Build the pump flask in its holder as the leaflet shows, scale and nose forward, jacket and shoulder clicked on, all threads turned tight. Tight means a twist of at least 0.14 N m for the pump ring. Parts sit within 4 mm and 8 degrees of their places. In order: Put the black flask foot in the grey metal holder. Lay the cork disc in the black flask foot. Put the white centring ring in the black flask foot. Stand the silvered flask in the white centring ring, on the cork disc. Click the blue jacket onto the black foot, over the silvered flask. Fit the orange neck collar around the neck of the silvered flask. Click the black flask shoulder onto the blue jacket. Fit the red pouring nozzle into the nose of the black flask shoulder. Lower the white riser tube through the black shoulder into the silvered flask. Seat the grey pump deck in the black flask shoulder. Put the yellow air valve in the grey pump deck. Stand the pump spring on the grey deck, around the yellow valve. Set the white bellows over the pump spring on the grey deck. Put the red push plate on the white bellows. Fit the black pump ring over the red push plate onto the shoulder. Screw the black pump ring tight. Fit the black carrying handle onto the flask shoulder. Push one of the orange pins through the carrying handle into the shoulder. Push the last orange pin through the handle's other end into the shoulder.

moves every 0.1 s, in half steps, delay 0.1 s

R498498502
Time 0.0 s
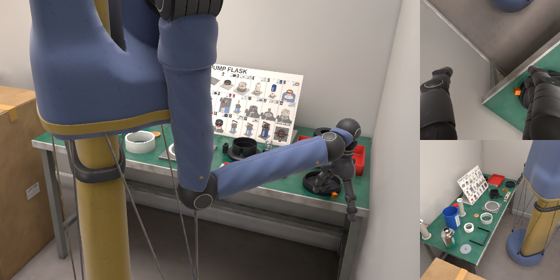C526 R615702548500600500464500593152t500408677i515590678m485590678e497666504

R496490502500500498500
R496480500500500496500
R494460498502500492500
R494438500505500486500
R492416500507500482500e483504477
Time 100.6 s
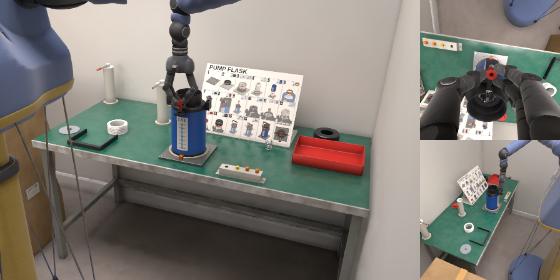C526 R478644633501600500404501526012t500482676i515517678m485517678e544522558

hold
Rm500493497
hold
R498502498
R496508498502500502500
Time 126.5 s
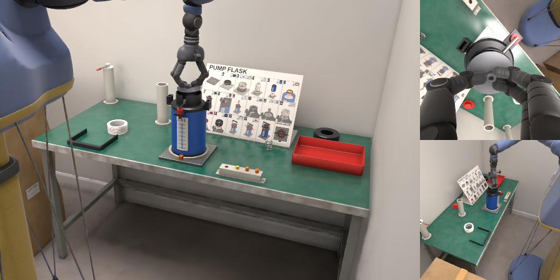C526 R485639656496600499406496466010t500483658i515514660m485515660e540514570

hold
hold
hold
hold
R494496500
hold
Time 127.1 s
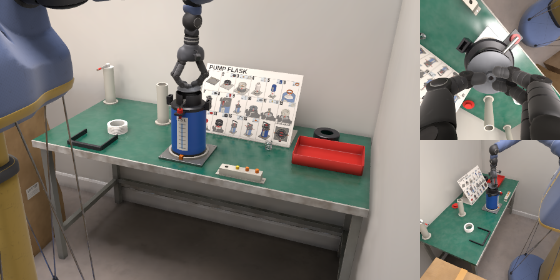C526 R485639656496600499406496466010t500482658i515514660m485515660e540514570

hold
hold
R498506500
R500514500
R498522500
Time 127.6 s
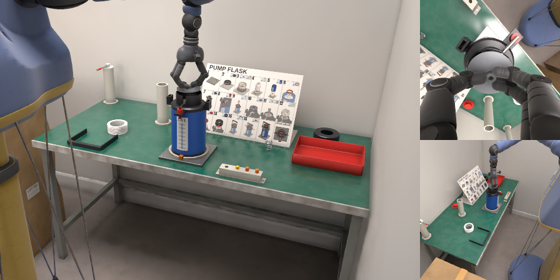C526 R485640657496600499406496466010t500482658i515514660m485515660e540515571

R496524500
R496522498
R498516498
R498508498
hold
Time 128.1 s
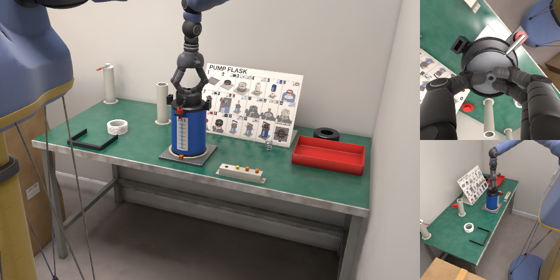C526 R485646657496600499406496466010t500482658i515514660m485515660e540518572

hold
Rt500502499i500497499m500497498
Rt500501500i500499500m500499500
Rt500498500i500502500m500502500
Rt500497500i500503500m500503500
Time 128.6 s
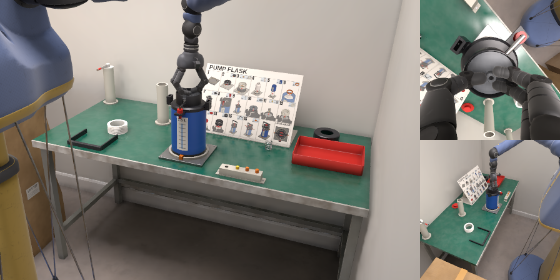C526 R485646657496600499406496466010t500482659i515515661m485516661e540518572

Rt500496500
Ri500502500m500502500
R498498500
Rt500497501
R498492500t500496501
R498480500
R507466490t500498501
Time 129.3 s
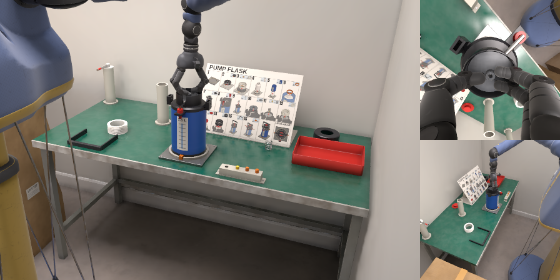C526 R485646657496600500406497466017t500479658i515518660m485518660e540518572

R519454477498494500500t500502500i500501500e510476466
R538458458500488500500t500503500e515478443
R557476439500484498500
R570498426500482498500
R574512426500482498500
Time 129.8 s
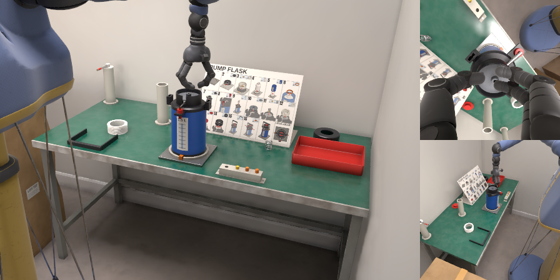C526 R494638649497600499409497459017t500479659i515518661m485519660e543514560

R568534434498484498500e516518423
R555558447498486498500e509526450
R546576454500488498500e506534460
R540582456500488498500e506534464
R543582454502490496500e504534466
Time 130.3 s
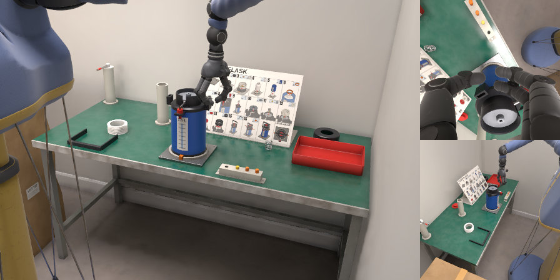C526 R511650633497600499416497446016t500480659i515519661m485519660e547520542

R543584452502490498500e504534466
R545582452502490498500e502530468
R543582454502488498500
R542584456502488498500
R542582456502490498500
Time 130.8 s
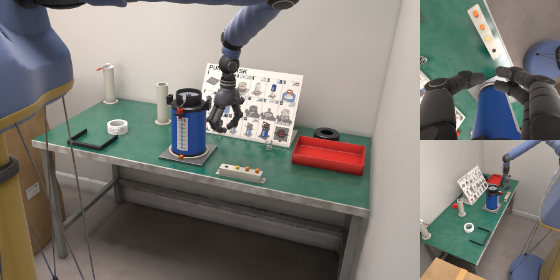C526 R523674621499600499422498437016t500480659i515519661m485519660e548528534

R540578456502490498500
R538572460502490498500e499540474
R530556468502492498500e497546472
R519538477502494498500e497536480
R509518488e498516492
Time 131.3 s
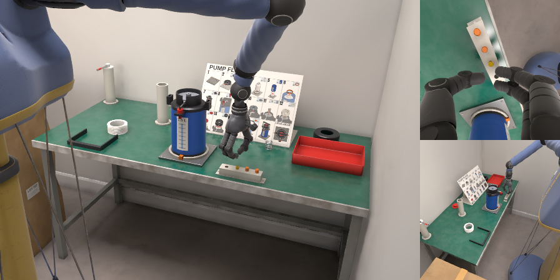C526 R534694610499600499428499430016t500480659i515519661m485519660e548538528

Re500506500
R498496500
hold
hold
R498506498
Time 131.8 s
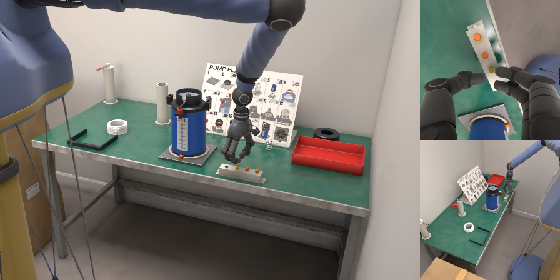C526 R536697609500600500429500429016t500480659i515519661m485519660e548539527

R498514498
R498528498
R498536500
R496532500
R498520500t500504500i500495500m500495500
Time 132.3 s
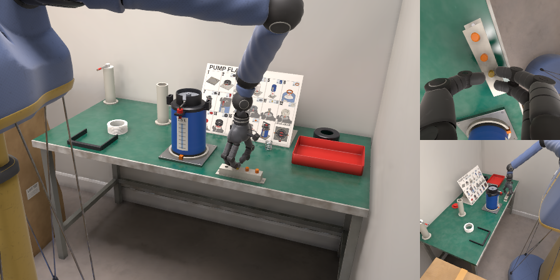C526 R536703609500600500429500429016t500480659i515519661m485519660e548542530

R498510498t500505500
R498504498i500494500m500495500
R498500498t500504500i500494500m500494500
Rt500503500i500494500m500495500
Rt500504500i500495500m500495500
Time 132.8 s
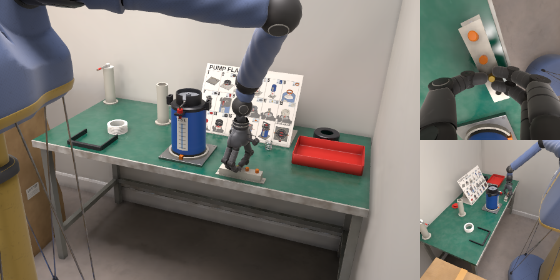C526 R536707609500600500429500429005t500485659i515512660m485513660e547544532

Rt500500499i500500499m500499499
R498498500t500501498i500500499m500498498
Rt500503497i500498498m500497498
Rm500497498
Rt500504498i500497498m500496498
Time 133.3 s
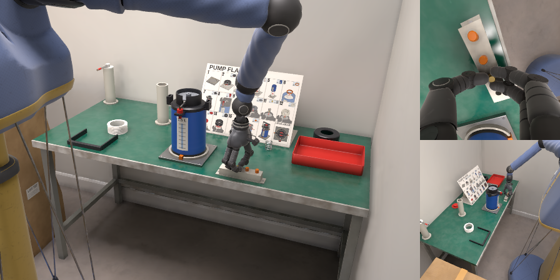C526 R536707609500600500429500429000t500486658i515509660m485510660e547544532

Ri500497499
R498488500
R498480500
R496466498
R492454502t500503499
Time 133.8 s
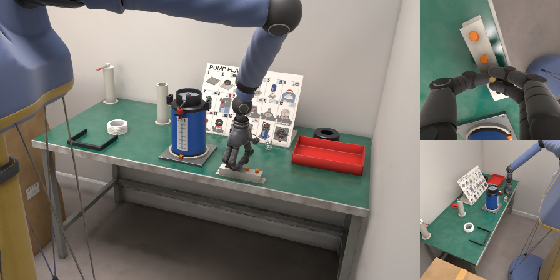C526 R536705609500600500429500429000t500488657i515506659m485510660e547543531

R481434515
R470420528498500500500
R460414538498500502500e501476520
R452414545e500474530
R449412547496500502500
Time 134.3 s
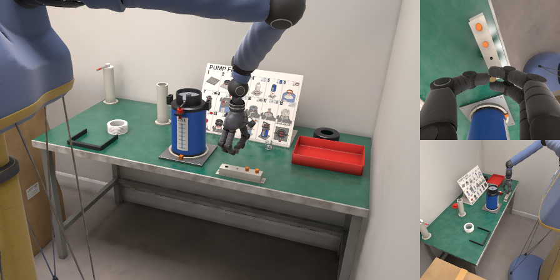C526 R531688614500600500429500430000t500488657i515506659m485510660e548537528

R450414545496500504500
R450414545
R450414545
R452414545496500502500
R450414545496500504500e497470548
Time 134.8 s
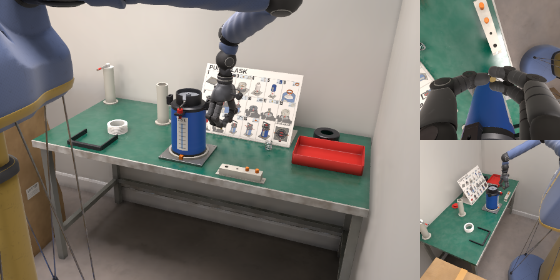C526 R518666626498600499429498430000t500488657i515506659m485510660e548531535

R449414547e495464548
R447414547498500504500
R445420551496500504500
R441428555e488470567
R433444562496500504500e484456581
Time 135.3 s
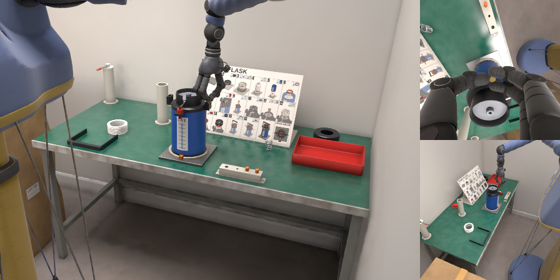C526 R505644639495600497429494430000t500488657i515506659m485510660e547523548

R428464566e477462591
R430486564498500504500e475482587
R439504553498500504500
R464514532
R485520509
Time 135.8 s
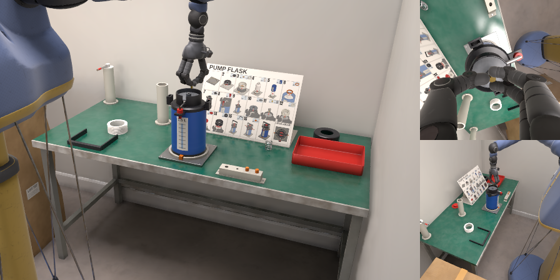C526 R487637656493600494429491430000t500488657i515506659m485510660e541515570

R496512498
hold
R498498500
hold
hold
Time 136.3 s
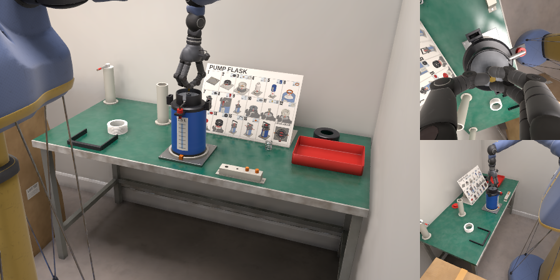C526 R486640657492600494429490430000t500488657i515506659m485510660e540517572

hold
R496506498
R496514498
R496518500
R498516500
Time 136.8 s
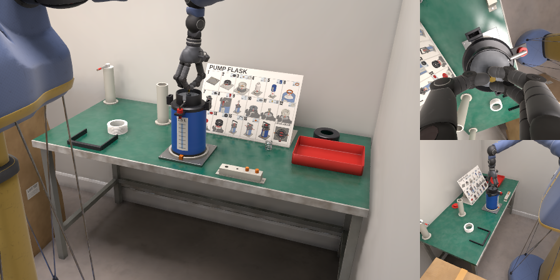C526 R486642657492600494429490430000t500488657i515506659m485510660e540518573

hold
R496500498
hold
hold
R498502498
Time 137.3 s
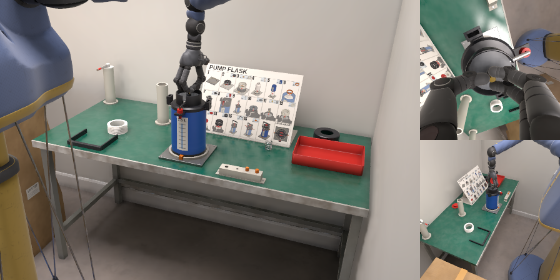C526 R486645657492600494429490430000t500488657i515506659m485510660e540520573

R498506498
R496506498
R496500498
hold
hold
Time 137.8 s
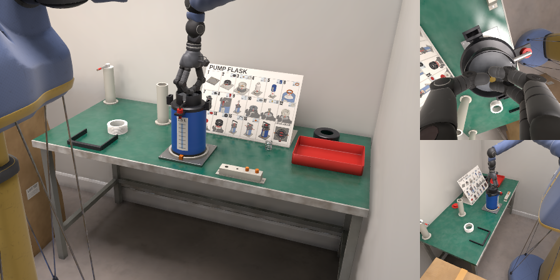C526 R485646657492600494429490430000t500488657i515506659m485510660e540520573

hold
Rt500499500i500504501m500501500
Rt500496501i500508501m500505500
Rt500495501i500509501m500506500
Rt500495501i500508501m500506500
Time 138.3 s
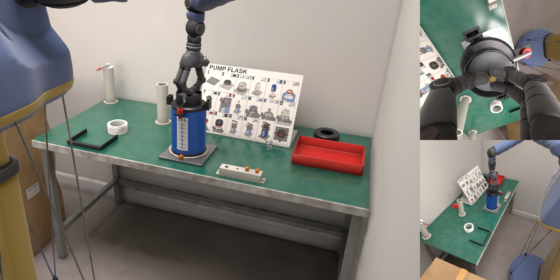C526 R486646657492600494429490430001t500487658i515509659m485511660e540520573

Ri500506501m500504501
Ri500502500m500501500
hold
R498492500t500498501i500499500
R498478500
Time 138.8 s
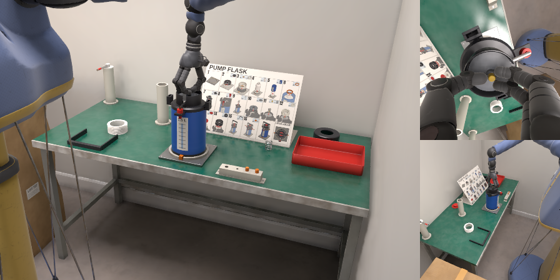C526 R485646657492600494429490430011t500483658i515517660m485517660e540520573

R512466501500504500500t500490500i500508500m500508500
R536458504500512498500t500488500i500512500m500512500e507480478
R566466508500520498500e510484470
R590482511500528498500e510496468
R603500514500532496500e509508472
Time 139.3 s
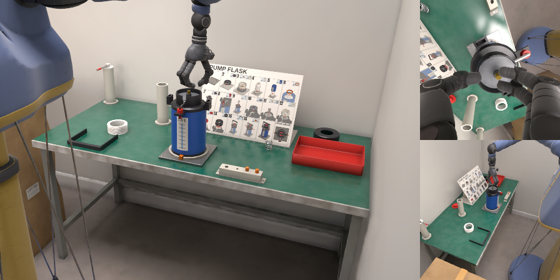C526 R493638658492600495424491436033t500471659i515527660m485526660e541517569

R605510514502532496500e507512476
R599526513502532496500e505520486
R592546511502530494500e502530496
R583562512502526494500e497532510
R578574510500524496500
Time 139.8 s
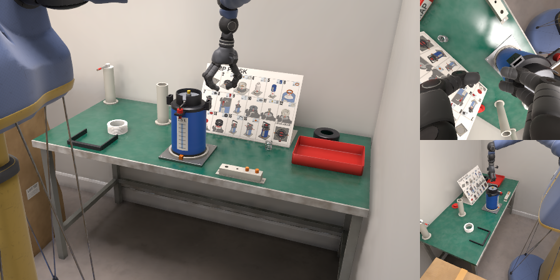C526 R521644662493600498408493461037t500470659i515529660m485528660e543520564

R574576510502524496500
R574578508502524494500
R574578508502524494500
R574576510502522494500
R574576510502522494500e486548537
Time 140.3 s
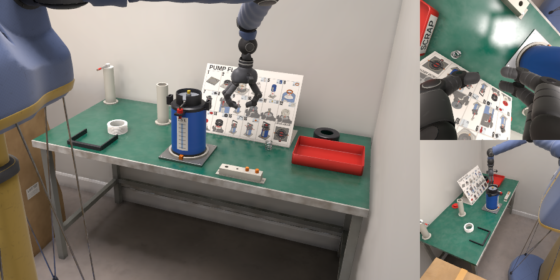C526 R543665665495600499402495483037t500470659i515529660m485529660e541531568

R571578512502524496500e482552545
R571578512502524496500e477556547
R574578508502524494500
R570574510502522494500
R564570509500520494500
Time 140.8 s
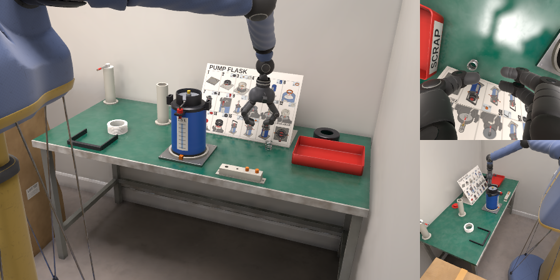C526 R563687669498600500400498504037t500470659i515529660m485529660e537543578

R550556507500516496500
R532536504502512496500
R516518501502506496500
hold
hold
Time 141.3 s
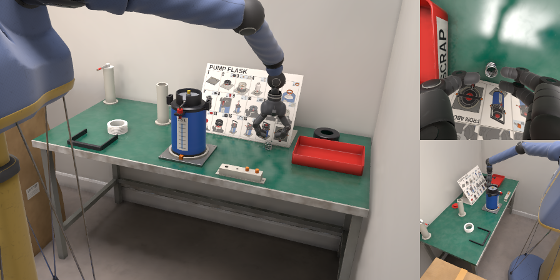C526 R576700670499600500402499517037t500470659i515529660m485529660e530555587

R496496500
hold
R496502500
R496508500
R494518498
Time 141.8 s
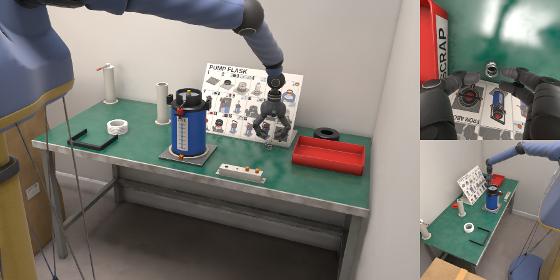C526 R576701671500600500402500517037t500470659i515529660m485529660e530556588

R496530498
R496532498
R496522500
R496514498t500507500i500495500m500495500
R496506498
